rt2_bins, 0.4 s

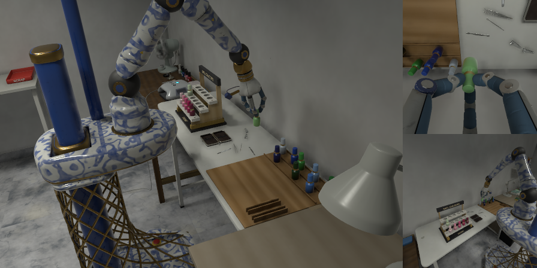R 542 -59 196, 25 -1 -97, 49 86 12, 13, tips 0 -16 146, 12 6 145, -12 7 146. Base. Camera -36 -1220 778, 25 85 -46, 94 -32 -9

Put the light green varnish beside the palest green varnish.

0 102 201 128 128 130 128 254 128 128 128 128 128 128 128 128 128 128 128 128
